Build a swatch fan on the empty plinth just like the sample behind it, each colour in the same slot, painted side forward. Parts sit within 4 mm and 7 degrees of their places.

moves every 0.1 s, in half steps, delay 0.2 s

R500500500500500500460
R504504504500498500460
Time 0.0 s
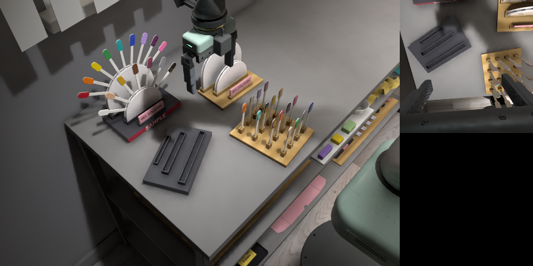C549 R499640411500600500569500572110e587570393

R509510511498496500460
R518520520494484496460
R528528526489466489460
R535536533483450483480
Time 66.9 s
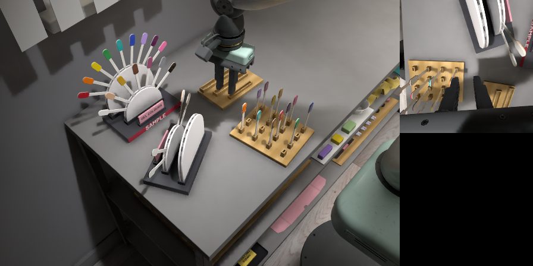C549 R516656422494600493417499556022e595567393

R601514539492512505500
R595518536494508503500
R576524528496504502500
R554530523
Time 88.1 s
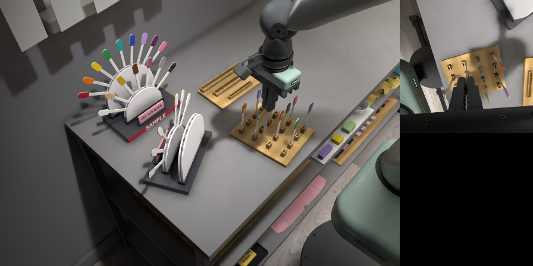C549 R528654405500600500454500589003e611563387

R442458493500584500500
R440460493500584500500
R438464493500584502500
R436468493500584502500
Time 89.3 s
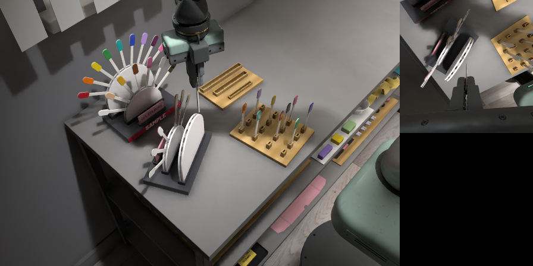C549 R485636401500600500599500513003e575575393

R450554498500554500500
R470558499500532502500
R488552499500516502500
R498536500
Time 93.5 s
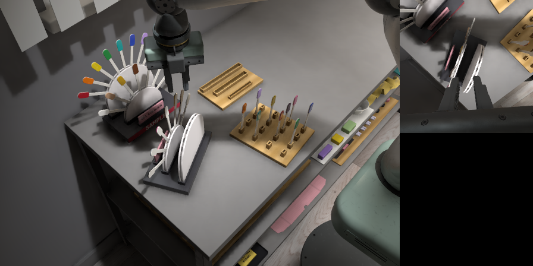C549 R487639404495599511592500539022e580573392

R563532515511414511500
R563530513509414511500
R561530511507416513500
R561526509505418512500
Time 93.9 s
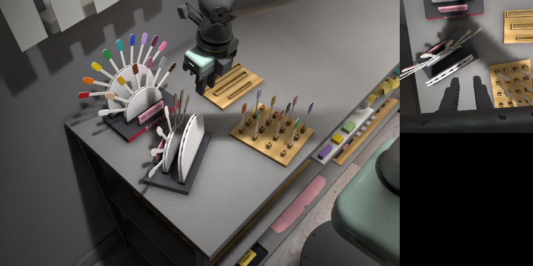C549 R501646407479597511549501587022e600565390

R562522507503422512500
R560520507501424512500
R560518505499424512500
R560518503497426512500
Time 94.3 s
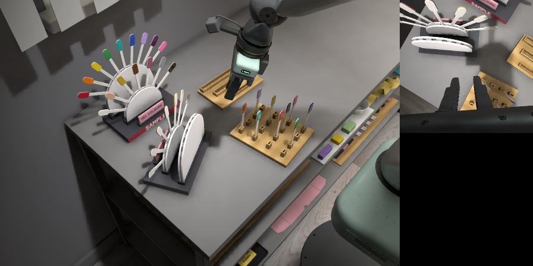C549 R513651409467594499499501600022e614563386

R564518503495426512500
R572520504495426512500
R576526504493432509500
R570534506495450508500
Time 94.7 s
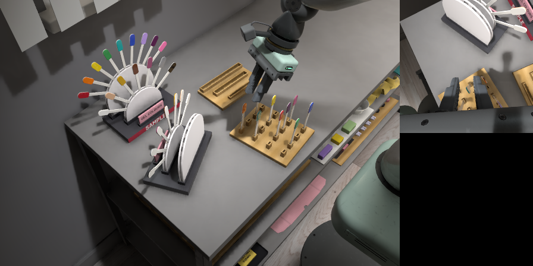C549 R529656410466590474441500580022e620563385

R552538506498470504500
R530534503
R510526501500496498500
hold
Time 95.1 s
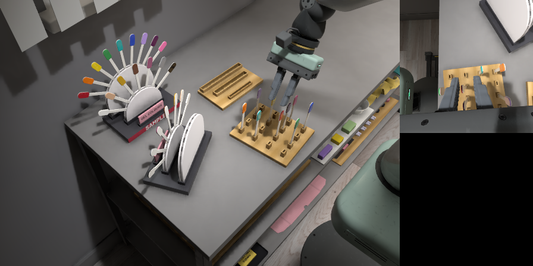C549 R540662411470588464423500563022e619563387

R500502500500500500500
hold
hold
R498510502
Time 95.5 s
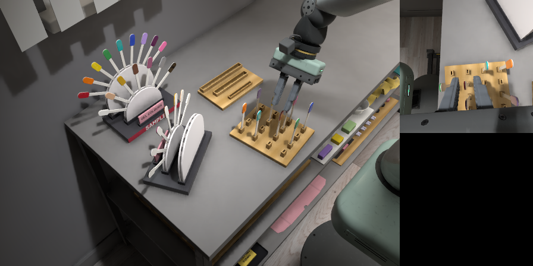C549 R540665411471588463422500563022e618563387

R498524502
R498538502
R500546500
R500540500
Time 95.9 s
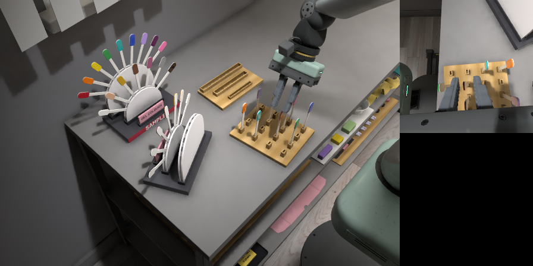C549 R540669411471588463422500563022e615563389

R500526500
hold
R500504500500500500478
R500500500
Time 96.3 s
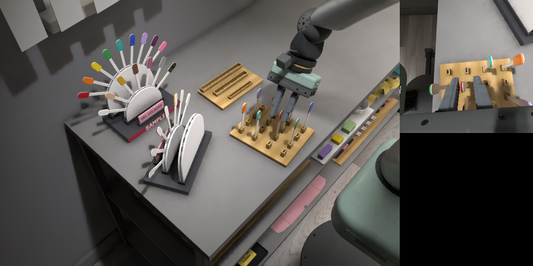C549 R540675411471588463422500563022e611564392

hold
hold
R500498500
R500488500
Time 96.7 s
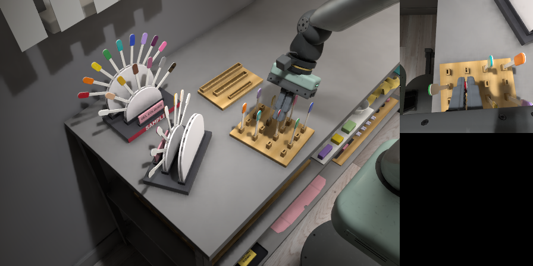C549 R540676411471588463422500563003e611564392

R500474500
R496454502502506498500
R488436505504518494500
R479432512511540489500
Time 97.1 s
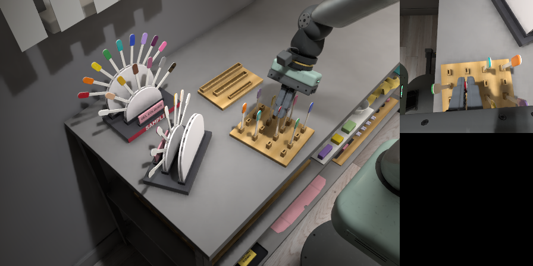C549 R539668412470589466425500566003e615563389

R472438518516562481500
R470446518514574475500
R470454518512578473500
R470462520508580473500
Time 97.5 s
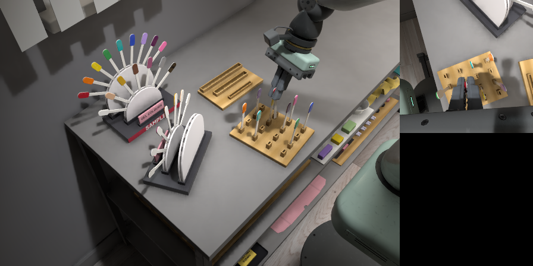C549 R533655415474596489462501593003e622563383

R470466522503582470500
R466474527499582470500
R463484531495582469500
R463494531490582471500
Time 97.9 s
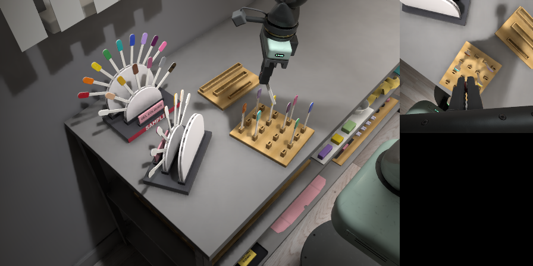C549 R527648420491600501515500599003e613563388

R463502533486582473500
R465508533482582476500
R465512533478582480500
R465516531473580484500
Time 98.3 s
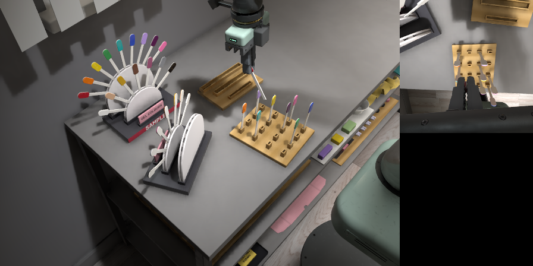C549 R518648428511599487575500566003e595568400

R461518531473580488500
R457520529471580492500
R456522526470580495500
R450528524472572500500
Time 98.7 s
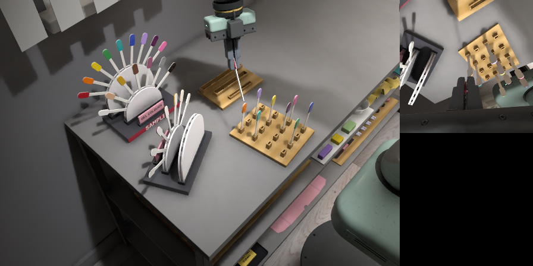C549 R511652433506593464598500518003e583575411

R446532518478560502500
R456534498486540503500
R469530481494522503500
R482522476
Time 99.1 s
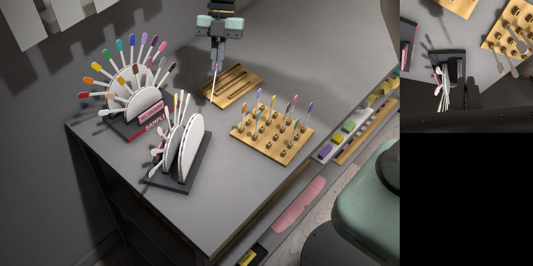C549 R499659436486585449596499472003e578579417

R491512483
R499504492
R500502496
hold
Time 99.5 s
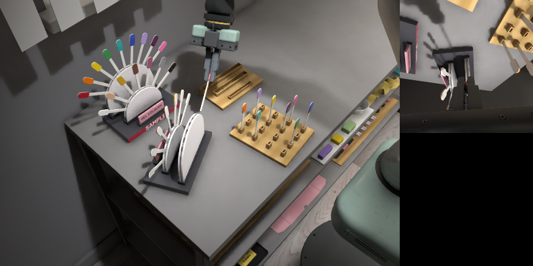C549 R498662433484585450595500470003e578579416

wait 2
R498500498
R497502494
R497504492
R497506490
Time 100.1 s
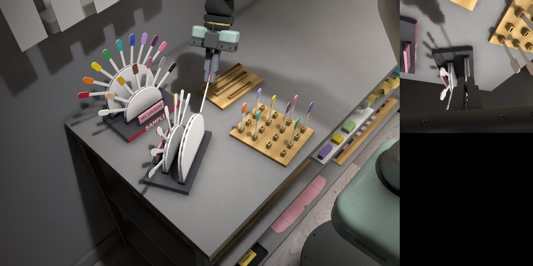C549 R497662432484585450595500470003e578579416

R497506490
R497506492
R499504492
R499506490
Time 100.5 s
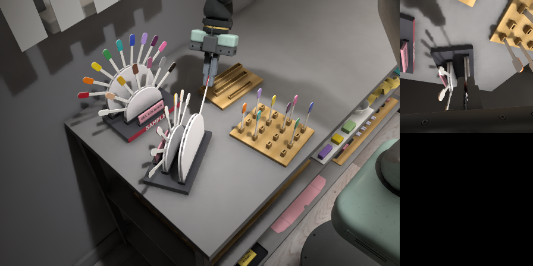C549 R497663430484585450595500470003e577579415

R497506490
R497506492
R497506490
R497504492
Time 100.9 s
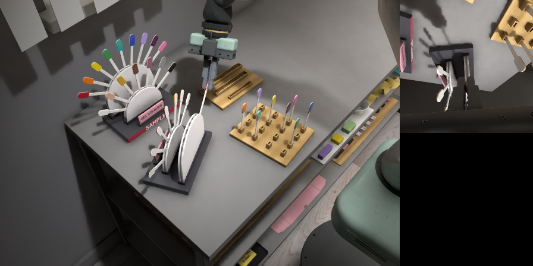C549 R496665428484585450595500470003e577579415

R498502496
R498500498500500500519
hold
R500500500
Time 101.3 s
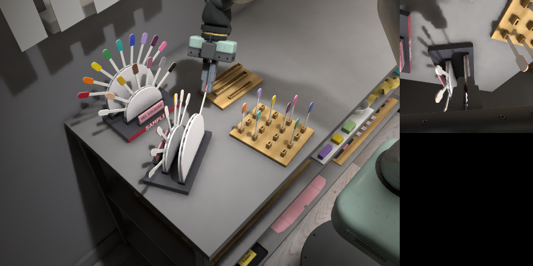C549 R496665427484585450595500470021e577579415

hold
hold
hold
R501490506
R505476514
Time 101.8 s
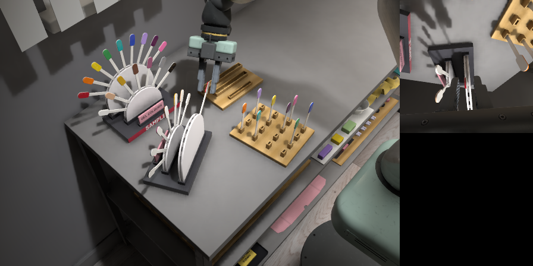C549 R496665427484585450595500470022e577579415

R516458525504502498500
R527446532512506495500
R548446530523510492500
R566458522531514489500
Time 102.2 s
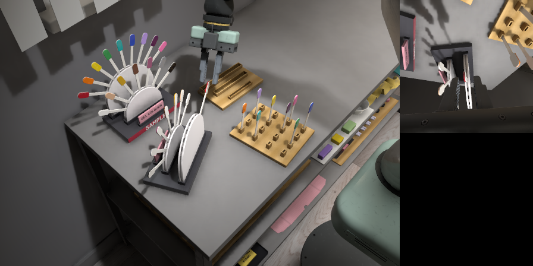C549 R499657432484587454595500468022e580577413

R588480503540518483500
R605498489546520478500
R612508479548520476500
R615514474546522474500
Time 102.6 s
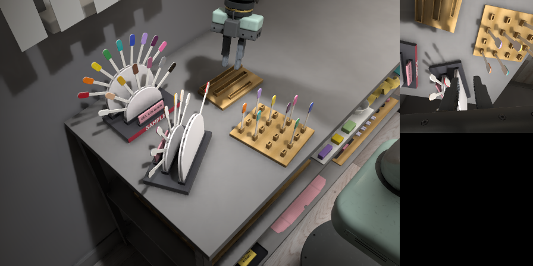C549 R521652433493599487589500454022e596567399

R615518470547522470500
R613520467545520470500
R607522465534518475500
R599526464524514480500
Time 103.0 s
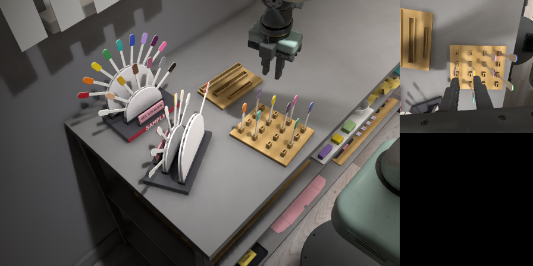C549 R545656426513597520581501441022e614563387

R579532469513506487500
R556534475
R531530485
R513524493
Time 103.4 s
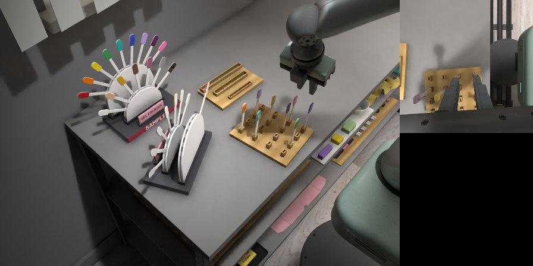C549 R561662420521594527578500438022e624563383

R502514498
hold
hold
R498510500
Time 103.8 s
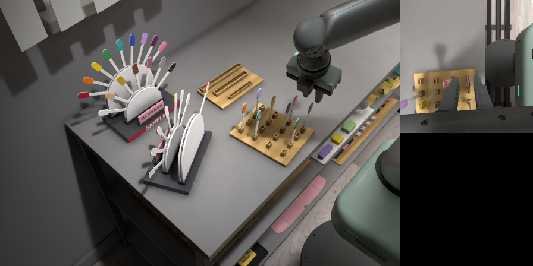C549 R562665420521594527578500438022e624563383

R496522500
R496538502
R500546500
R500538500
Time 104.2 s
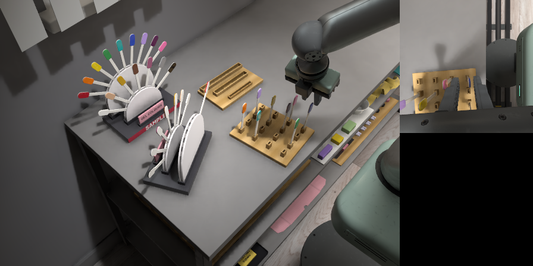C549 R561670420522594527578500438022e620563384

R500524500
R500512500
R500504500500502500478
hold
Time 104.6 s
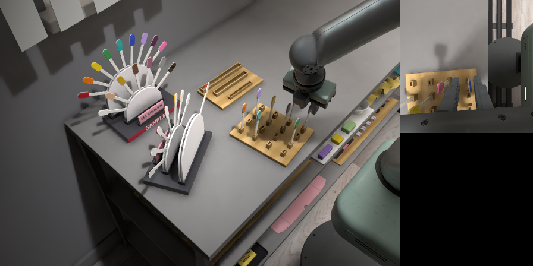C549 R561676420522594527578500437022e616563386

hold
hold
R500498500
R500486500
R500472500500498500500
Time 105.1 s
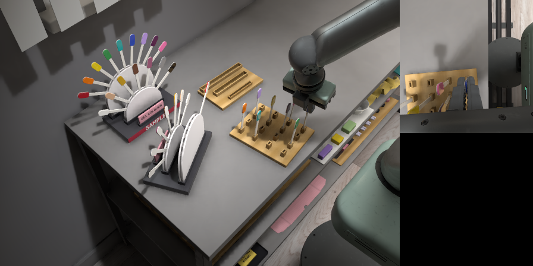C549 R561676420522594526577500437003e616563386

R494450498500494500500
R487432493500484500500
R467430481498462502500
R448440472496438502500
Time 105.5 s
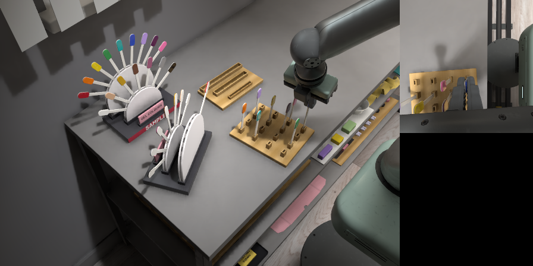C549 R560665419520594528581500442003e623563383

R439460467494422501500
R435476464494416501500
R435486464494412501500
R437492463492410499500
